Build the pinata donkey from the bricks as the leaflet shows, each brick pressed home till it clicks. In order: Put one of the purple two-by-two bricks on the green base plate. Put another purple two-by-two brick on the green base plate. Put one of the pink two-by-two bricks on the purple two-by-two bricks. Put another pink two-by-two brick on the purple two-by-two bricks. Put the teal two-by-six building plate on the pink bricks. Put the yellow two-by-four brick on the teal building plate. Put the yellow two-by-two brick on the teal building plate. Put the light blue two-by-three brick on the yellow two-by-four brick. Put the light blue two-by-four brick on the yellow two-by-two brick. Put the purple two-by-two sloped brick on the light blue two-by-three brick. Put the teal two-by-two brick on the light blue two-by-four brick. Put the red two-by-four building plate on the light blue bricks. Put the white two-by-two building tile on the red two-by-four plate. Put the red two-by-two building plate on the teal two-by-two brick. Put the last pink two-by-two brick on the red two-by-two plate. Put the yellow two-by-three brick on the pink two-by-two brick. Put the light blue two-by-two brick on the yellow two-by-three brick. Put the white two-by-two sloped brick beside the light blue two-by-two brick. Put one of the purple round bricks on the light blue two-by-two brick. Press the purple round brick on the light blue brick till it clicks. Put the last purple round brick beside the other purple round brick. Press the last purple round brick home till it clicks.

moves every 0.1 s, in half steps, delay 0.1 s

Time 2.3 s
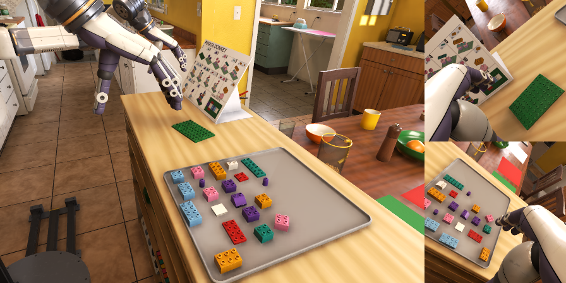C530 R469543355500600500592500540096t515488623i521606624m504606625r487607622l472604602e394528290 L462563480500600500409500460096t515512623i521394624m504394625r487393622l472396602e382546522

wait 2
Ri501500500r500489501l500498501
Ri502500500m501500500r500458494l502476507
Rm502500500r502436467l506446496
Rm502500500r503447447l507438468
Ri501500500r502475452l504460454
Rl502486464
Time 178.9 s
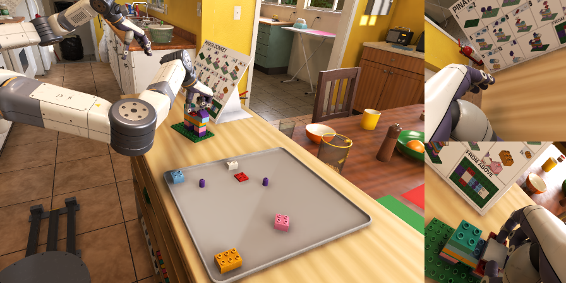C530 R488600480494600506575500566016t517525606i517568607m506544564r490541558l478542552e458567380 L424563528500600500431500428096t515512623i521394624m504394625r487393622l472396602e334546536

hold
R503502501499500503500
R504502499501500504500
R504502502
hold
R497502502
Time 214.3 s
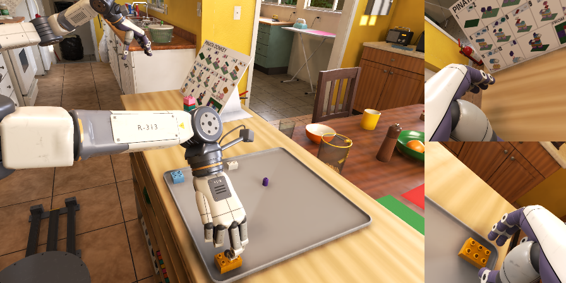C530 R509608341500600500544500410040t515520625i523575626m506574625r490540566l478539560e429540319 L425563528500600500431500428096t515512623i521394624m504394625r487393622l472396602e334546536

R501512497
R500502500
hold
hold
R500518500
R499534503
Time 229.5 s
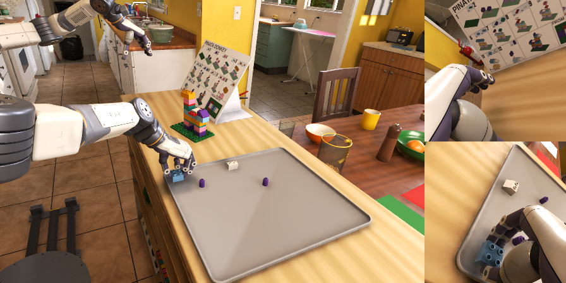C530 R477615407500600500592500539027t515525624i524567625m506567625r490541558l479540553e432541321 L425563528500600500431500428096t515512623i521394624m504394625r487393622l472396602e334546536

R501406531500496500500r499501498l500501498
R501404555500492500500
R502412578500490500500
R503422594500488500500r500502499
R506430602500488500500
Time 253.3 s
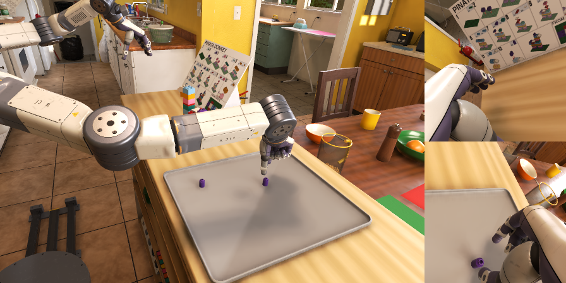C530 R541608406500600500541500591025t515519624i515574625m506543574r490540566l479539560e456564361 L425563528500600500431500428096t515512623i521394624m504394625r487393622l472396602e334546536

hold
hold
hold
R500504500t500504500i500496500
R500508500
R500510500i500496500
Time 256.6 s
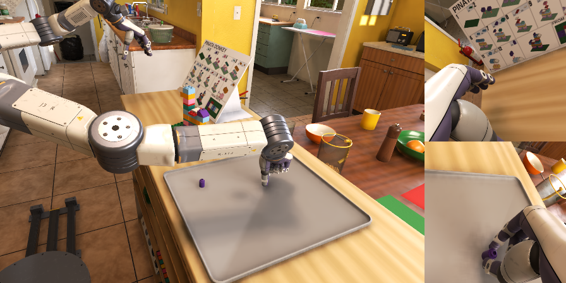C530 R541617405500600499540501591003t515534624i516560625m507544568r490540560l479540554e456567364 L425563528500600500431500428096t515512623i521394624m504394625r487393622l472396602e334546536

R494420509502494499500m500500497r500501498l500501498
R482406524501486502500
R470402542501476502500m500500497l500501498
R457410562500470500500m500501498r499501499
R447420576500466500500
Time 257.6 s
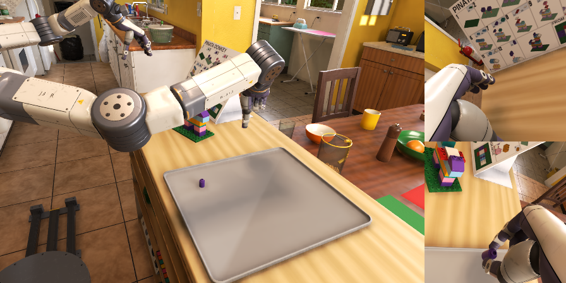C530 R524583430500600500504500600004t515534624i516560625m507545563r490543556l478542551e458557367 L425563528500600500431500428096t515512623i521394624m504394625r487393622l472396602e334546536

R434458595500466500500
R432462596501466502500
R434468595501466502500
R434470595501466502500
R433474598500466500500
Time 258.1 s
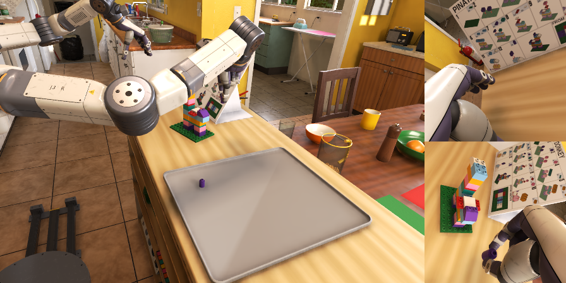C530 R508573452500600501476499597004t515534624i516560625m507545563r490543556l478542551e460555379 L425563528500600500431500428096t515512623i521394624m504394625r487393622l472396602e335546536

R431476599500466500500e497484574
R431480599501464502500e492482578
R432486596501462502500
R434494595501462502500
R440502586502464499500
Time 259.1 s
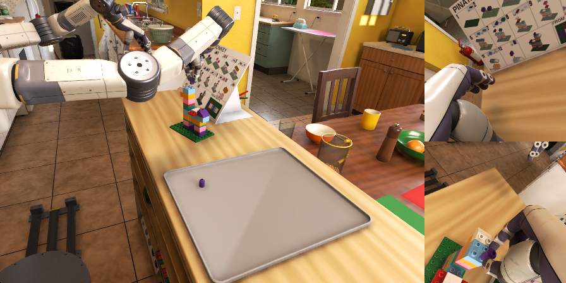C530 R482573489499600501432499573004t515534624i516560625m507545563r490543556l478542551e455550413 L424563529500600500431500428096t515512623i521394624m504394625r487393622l472396602e334546536

R500504500
hold
hold
R501504502498502501500
R502508503
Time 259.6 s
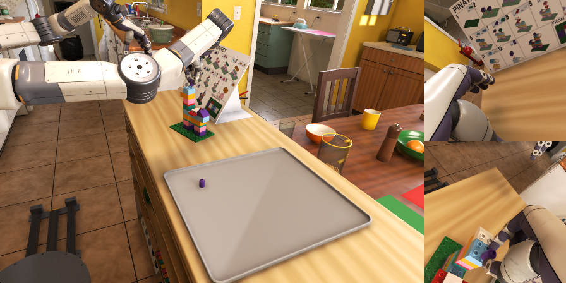C530 R482574489499600501431499572004t515534624i516560625m507545563r490543556l478542551e455551414 L424563528500600500431500428096t515512623i521394624m504394625r487393622l472396602e334546536

R502510503498500501500
R501510502
R500510500
R500508500
hold
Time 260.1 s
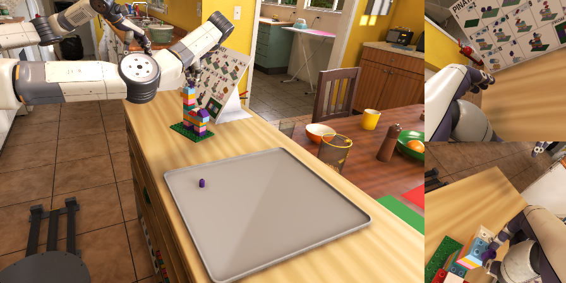C530 R482575489499600500431499572004t515534624i516560625m507545563r490543556l478542551e454552414 L424563528500600500431500428096t515512623i521394624m504394625r487393622l472396602e334546536

hold
R503504501
R503502501
R501500502
R499500503
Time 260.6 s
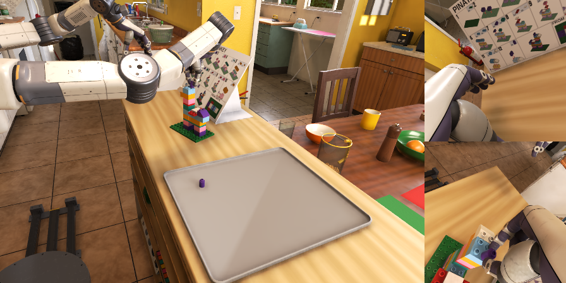C530 R483576489499600500431499572004t515534624i516560625m507545563r490543556l478542551e454552415 L424563528500600500431500428096t515512623i521394624m504394625r487393622l472396602e334546536

R498500501
R497500499
R499500498
R501500497
hold
R503500498
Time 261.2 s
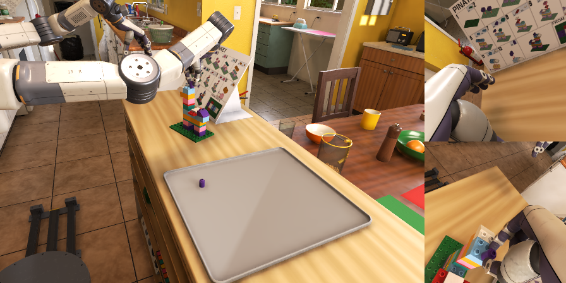C530 R482575489499600500431499572004t515534624i516560625m507545563r490543556l478542551e454552414 L424563528500600500431500428096t515512623i521394624m504394625r487393622l472396602e334546536

hold
R501502502
R498504501
R498506501
hold
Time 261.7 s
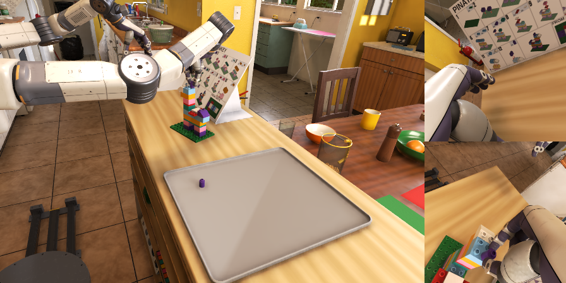C530 R483576489499600500431499572004t515534624i516560625m507545563r490543556l478542551e454552414 L424563528500600500431500428096t515512623i521394624m504394625r487393622l472396602e334546536

hold
hold
Rt501504499i501496499
Rt499500500i500499500
Rt500498500i500502500
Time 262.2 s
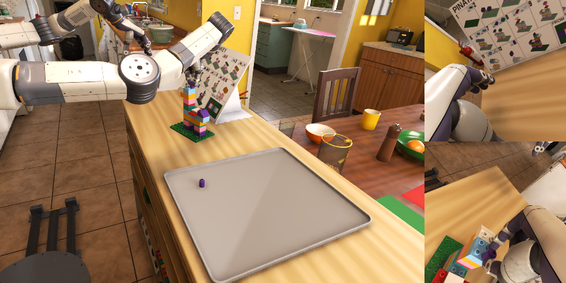C530 R482576489499600500431499572004t515534624i516560625m507545563r490543556l478542551e455552414 L424563528500600500431500428096t515512623i521394624m504394625r487393622l472396602e334546536

Rt500496500i499504500
Rt500493500i499507500m500500502r500499502l500499501
Rm500499505r500500504l501497503
Rt500496500m500499504r500499504l501498505
Rt500499500m499499507r500498506
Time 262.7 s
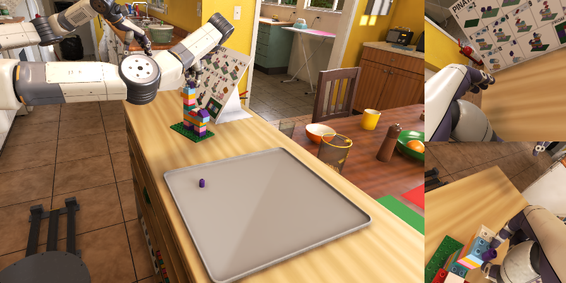C530 R483576489499600500431499572014t515527624i515566626m507544565r490542558l478541552e455552414 L425563528500600500431500428096t515512623i521394624m504394625r487393622l472396602e334546536

Rm499500504r500498505l500500502
Rm500501504r500499504l500500503
Rm500500502
Rm500500502r500500502l500500503
R500492500m500500502
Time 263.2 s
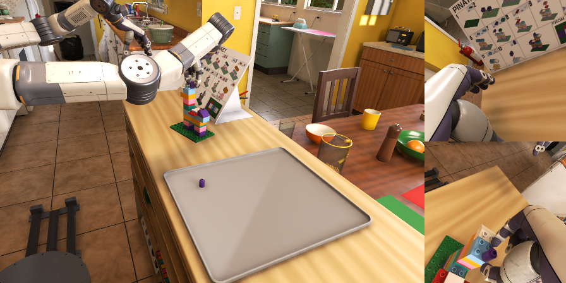C530 R482576489499600500431499572015t515526624i515568626m506544571r490540564l479539557e455552414 L425563528500600500431500428096t515512623i521394624m504394625r487393622l472396602e334546536

R500480500m500500502
R502468499
R506464494499500498500
R513472487
R519488478499500498500
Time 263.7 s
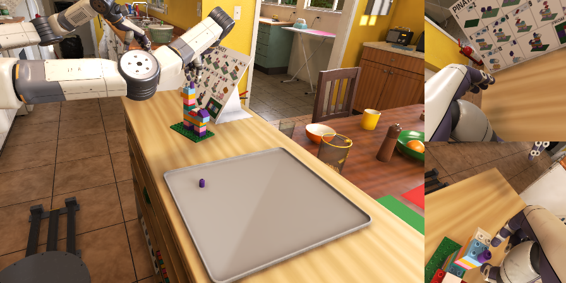C530 R483571489499600500431499573015t515526624i515568626m506543574r490540566l478539559e454549415 L425563528500600500431500428096t515512623i521394624m504394625r487393622l472396602e334546536

R520504477
R514512486
R506516494
R500518500
R498516501
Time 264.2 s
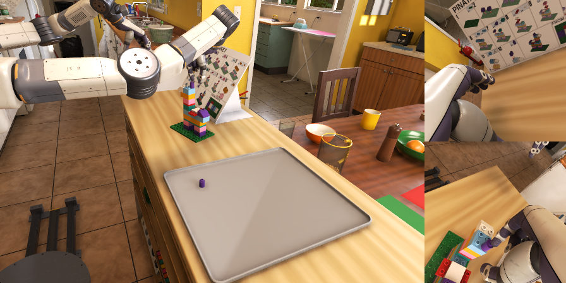C530 R486571485499600500431500572015t515526624i515568626m506543574r490540566l478539559e455549414 L425563528500600500431500428096t515512623i521394624m504394625r487393622l472396602e334546536

R500516500
R503512501i500501500
R503504501
R503500501
R501500502499500498500
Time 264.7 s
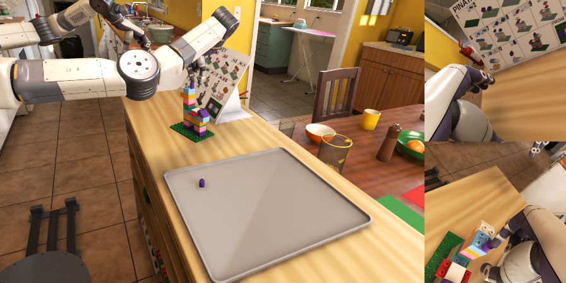C530 R486572485499600501431499573014t515526624i515566625m506543574r490540566l478539559e455549413 L424563528500600500431500428096t515512623i521394624m504394625r487393622l472396602e334546536

Ri500501500
Ri500501500
hold
R500500500
R500496500
R500494500
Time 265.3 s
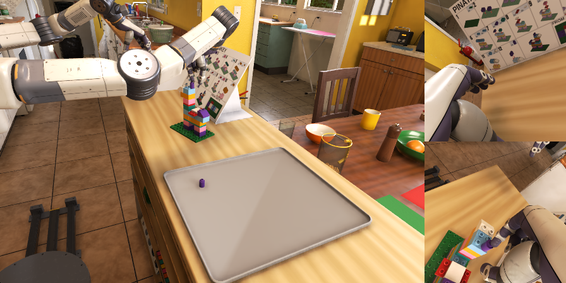C530 R486572485500600500431500573015t515526624i515567625m506543574r490540566l478539559e455549413 L424563528500600500431500428096t515512623i521394624m504394625r487393622l472396602e334546536

R500506500
R500522500e502510489
R502524499
Ri500501501
R503510498
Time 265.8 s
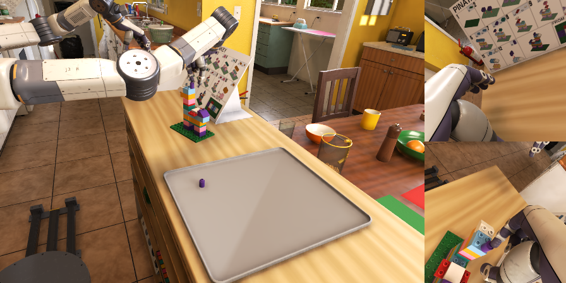C530 R486572485500600501431499573014t515526624i515566625m506543574r490540566l478539559e455549413 L424562528500600500431500428096t515512623i521394624m504394625r487393622l472396602e334546536

R503500498
R503500498i500502501
hold
hold
R501488487
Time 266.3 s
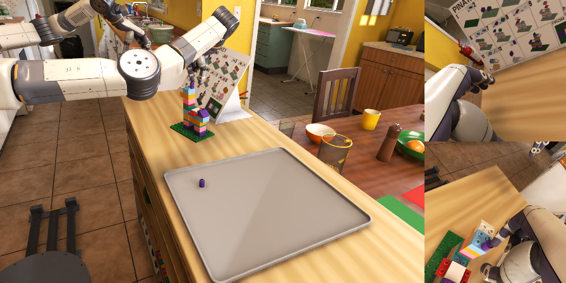C530 R486572485500600500431500573015t515526624i515568626m506543574r490540566l478539559e455549413 L424563528500600500431500428096t515512623i521394624m504394625r487393622l472396602e335546536

R504478473
R508476444500502500500i500499500
R508488418500504500500
R509502395
R512514388500504500500
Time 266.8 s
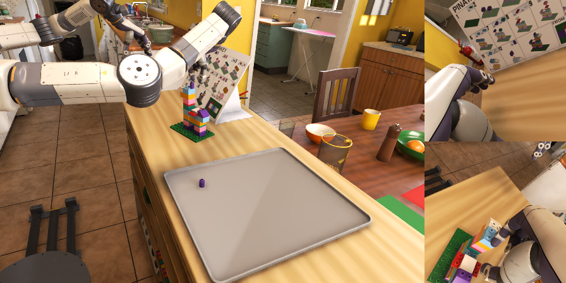C530 R487568474500600500432500574015t515526624i515568626m506543574r490540566l478539559e458550404 L424563529500600500431500428096t515512623i521394624m504394625r487393622l472396602e334546536

R514522385e510530392
R513528386498504501500e503522390
R512532388
R512536388499504503500
R513540390
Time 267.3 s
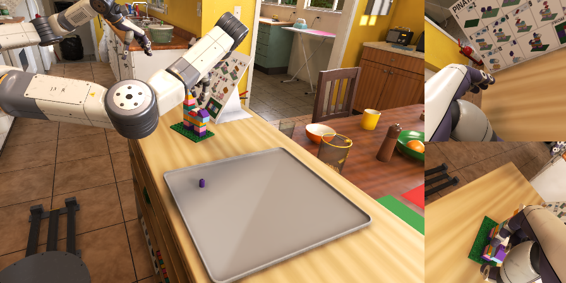C530 R490574447500600500434500575015t515526624i515567626m506543574r490540566l478539559e460557379 L424563528500600500431500428096t515512623i521394624m504394625r487393622l472396602e334546536

R513546390500504500500
R512552396
R510554397500502500500
R509560402500502500500
R510566404
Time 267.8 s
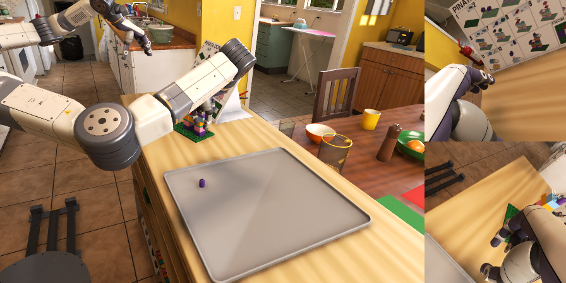C530 R493586422500600500436500577015t515526624i515567626m506543574r490540566l478539559e455560356 L424563528500600500431500428096t515512623i521394624m504394625r487393622l472396602e334546536

R510576414500502500500
R510580421498504501500
R506580441
R505574458
R503564476
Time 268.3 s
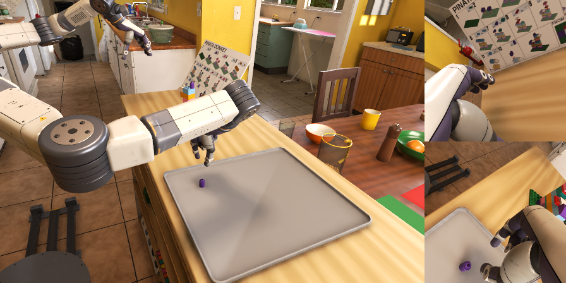C530 R495603403500600500438500578015t515526624i515567626m506543574r490540566l478539559e448560342 L425563528500600500431500428096t515512623i521394624m504394625r487393622l472396602e334546536

R502550489
R499530496
hold
hold
hold
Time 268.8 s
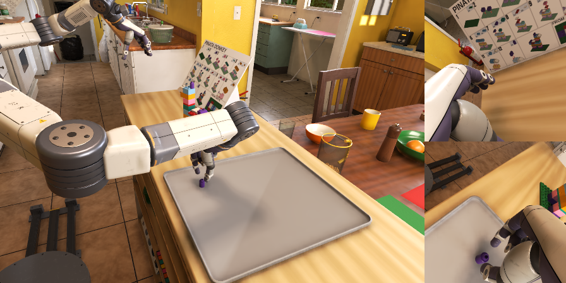C530 R495612401500600500438500578015t515526624i515567626m506543574r490540566l478539559e447561340 L425563528500600500431500428096t515512623i521394624m504394625r487393622l472396602e334546536

R501516502
R503534501
R500540500
R500530500e501500502
hold
R502504499
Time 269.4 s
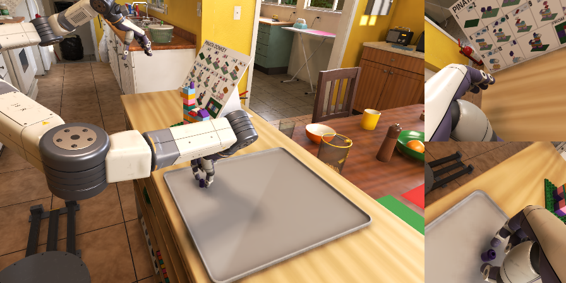C530 R495618401500600500438500578015t515526624i515567626m506543574r490540566l478539559e447563341 L425563528500600500431500428096t515512623i521394624m504394625r487393622l472396602e334546536

hold
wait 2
Rt500505500i500493500
hold
Rt500505500i500493500
Rt500505500i501492500
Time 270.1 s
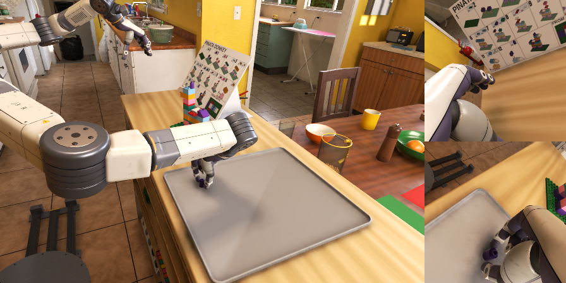C530 R496618401500600500438500578009t515529624i515563626m506543574r490540566l478539559e447562341 L425563528500600500431500428096t515512623i521394624m504394625r487393622l472396602e334546536

Rt500504500i501493500
Rt500501500i501496499
Rt500505498i501493497m500500499r500500499
Rt501510497i502490496m500500497r500500497l501500497
Ri501491497
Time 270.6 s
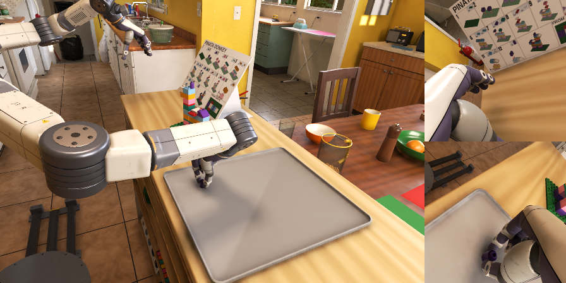C530 R496618401500600500438500578005t515530625i516558626m506543574r490540566l478539559e447562341 L424563528500600500431500428096t515512623i521394624m504394625r487393622l472396602e334546536

Rt501511497i501491497m500500497r500500497
Rm500500497r500500497l501501498
Rm500500497l501501498
R500490500t501509498m500500497r500500497l500500498
R500470500m500500497r500500497l500500498
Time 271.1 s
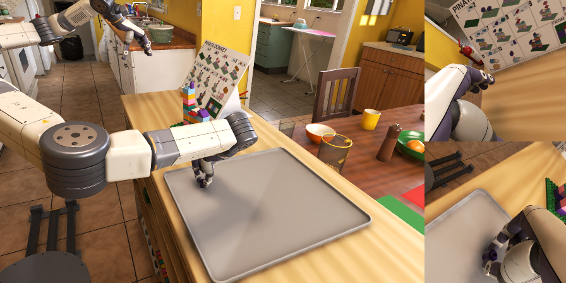C530 R496618401500600500438500578004t515532624i516558626m506544569r490540561l479540555e447562341 L424563528500600500431500428096t515512623i521394624m504394625r487393622l472396602e334546536

R499442503
R498418511m500500497r500501497l500501498
R493402526
R490398545500498500500
R487402567501496502500t502510497m500501498r499501499l500501499
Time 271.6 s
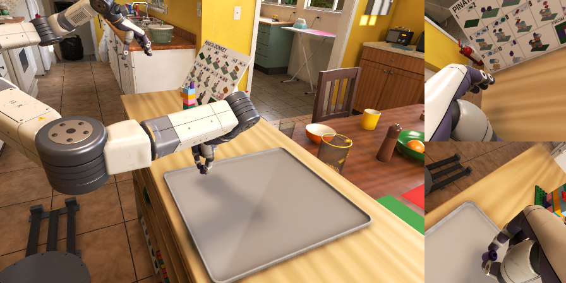C530 R495605403500600500438500578004t515532625i516558626m507544565r490541557l479541552e448559341 L424563528500600500431500428096t515512623i521394624m504394625r487393622l472396602e334546536

R485412582501496502500
R485420592
R482428599500498500500m500500499r500502499
R480436603500496500500
R479442605e528490585
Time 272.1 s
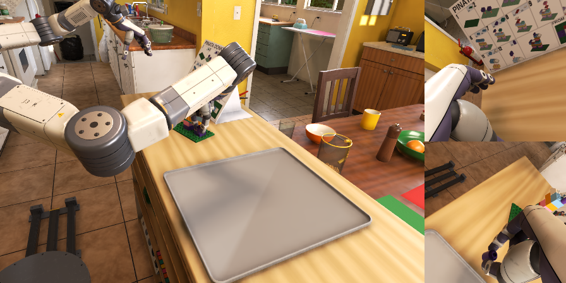C530 R492584422500600500436500577005t515532624i516558626m507545563r490542556l478542551e454560354 L425563528500600500431500428096t515512623i521394624m504394625r487393622l472396602e334546536

R478448608501496502500
R478452611
R476458612500496500500
R476462615502496499500
R477466617502496499500
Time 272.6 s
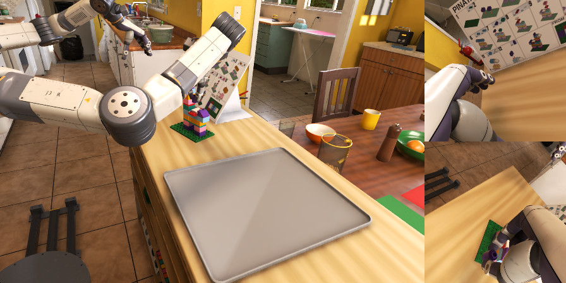C530 R486572447499600500434499575005t515532624i516558626m507545563r490543556l478542551e459558376 L425563528500600500431500428096t515512623i521394624m504394625r487393622l472396602e335546536

R477472617502496499500
R477480617500496500500
R477490614501496502500
R481506597
R486528572502496499500e488494554
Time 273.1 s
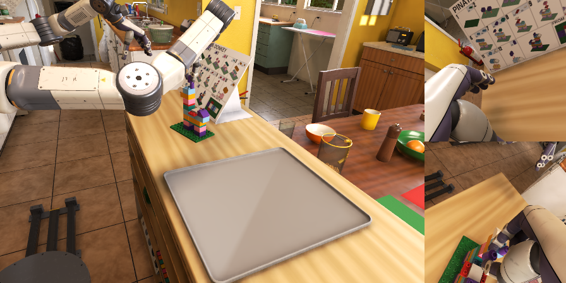C530 R481565475499600500431499573005t515532624i516558626m507545563r490543556l478542551e458552401 L425563528500600500431500428096t515512623i521394624m504394625r487393622l472396602e335546536

R493540541
R498542516
R501530504
R500516500
R500504500
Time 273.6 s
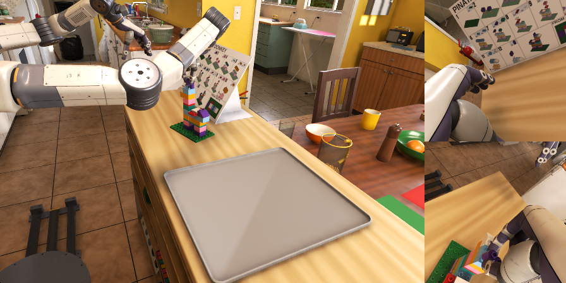C530 R479573485499600501430499571005t515532624i516558626m507545563r490543556l478542551e457554408 L425563528500600500431500428096t515512623i521394624m504394625r487393622l472396602e335546536

hold
hold
R499504503
R499508506
R500508507
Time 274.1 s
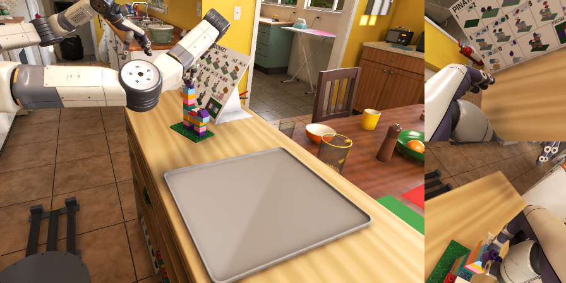C530 R479574485499600501430498571005t515532624i516558626m507545563r490543556l478542551e457554408 L425563528500600500431500428096t515512623i521394624m504394625r487393622l472396602e335546536

R501508504
R501506502
R500508500
R500506500
R500508500
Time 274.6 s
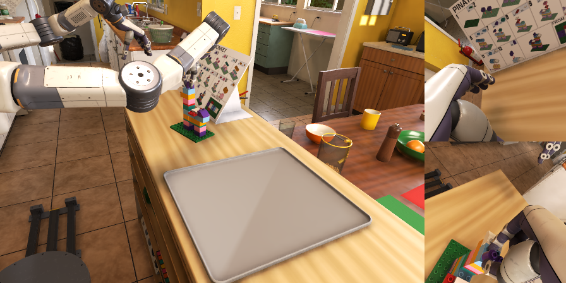C530 R479576486499600501430499571004t515532624i516558626m507545563r490543556l478542551e456555408 L424563528500600500431500428096t515512623i521394624m504394625r487393622l472396602e335546536

hold
hold
hold
Rt500507498i501493498
Rt500502499i500498499
Rt500499500i500501500
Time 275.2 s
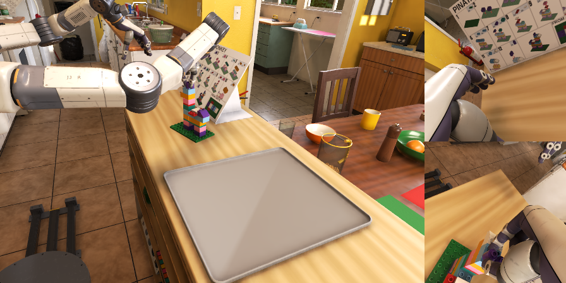C530 R479576486499600501430498571004t516532624i516558626m507545563r490543556l478542551e456555408 L424563528500600500431500428096t515512623i521394624m504394625r487393622l472396602e335546536

Rt500497500i500503500
Rt500495500i499505500
Rt500492500i499510499m500499505r500498504l501498502
Rt500496500i499510499m500499504r500499503l501497503
Rt500499500i500506499m500499508r500498507l500498505
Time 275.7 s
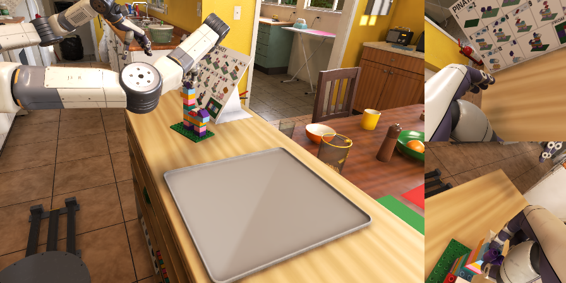C530 R479577486499600501430499571012t515527624i515563626m507544564r490543556l478541551e456556408 L425563528500600500431500428096t515512623i521394624m504394625r487393622l472396602e335546536

Ri500501500r500500504l500499504
Ri500498500m500501504r500500504
R500498500m500500502r500500502l501500502
R500486500m499500502r500500502
R500472500r500500502l500500502
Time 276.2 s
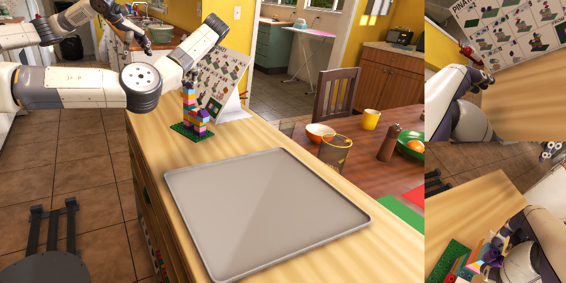C530 R479576486499600501430499571015t515526624i515568625m507544571r490541563l479539557e456556408 L425563528500600500431500428096t515512623i521394624m504394625r487393622l472396602e335546536

R505464497499500498500m500500502r500500502
R511466491r500499501l500500502
R519478482r500499501
R526494478
R519508482
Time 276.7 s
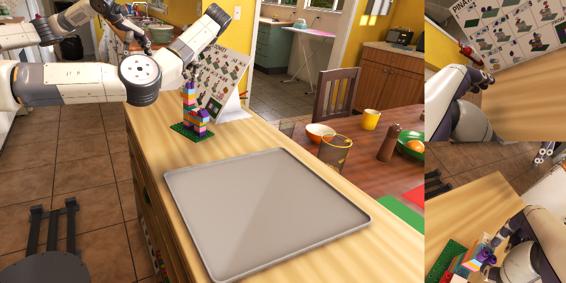C530 R481570485500600501430499571015t515526624i515568625m507543574r490541566l479539560e456551409 L424563528500600500431500428096t515512623i521394624m504394625r487393622l472396602e335546536

R511516491
R502520499
R498520501
R499518503497500499500i500500501
hold
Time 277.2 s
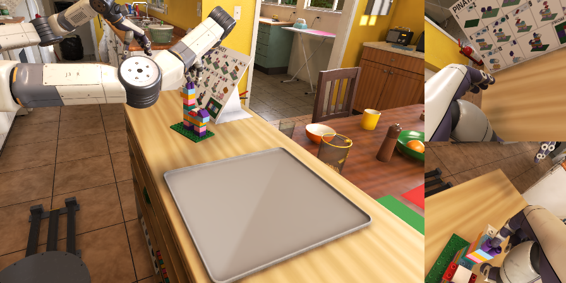C530 R483572482500600501430499571014t515526624i515567625m507543574r490540566l479539560e457552408 L424562528500600500431500428096t515512623i521394624m504394625r487393622l472396602e335546536

R503506501
R504502499i500503501
R503500501
hold
Ri499502500
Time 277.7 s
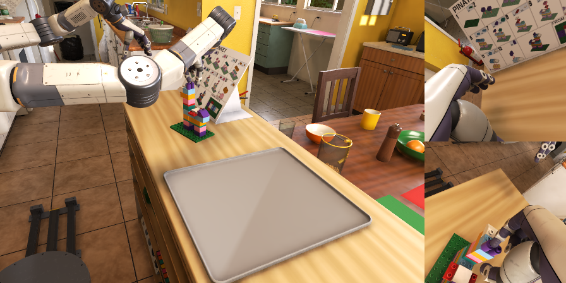C530 R483572482500600500430500571015t515526624i516567626m507543574r490540566l479539560e457552409 L424563528500600500431500428096t515512623i521394624m504394625r487393622l472396602e335546536

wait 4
R502502499
Ri499500500
hold
hold
R499482496t499493500i500508500
R498462487i500510500
R492440460i501508500
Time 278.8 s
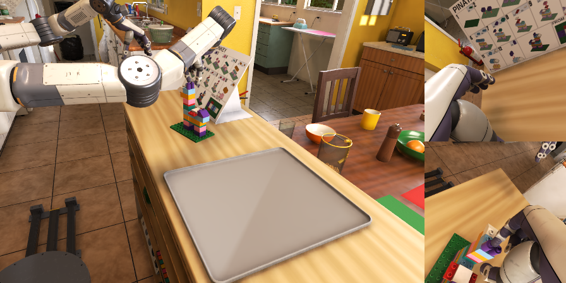C530 R483571482500600500430500571017t515525624i514569626m507543574r490540566l479539560e457552409 L424563528500600500431500428096t515512623i521394624m504394625r487393622l472396602e335546536

R485434431t500497500i500502500e514488435
R480440402i500498500
R479454389i500498500e517500395
R479474394e510502392
R482488408e503504404
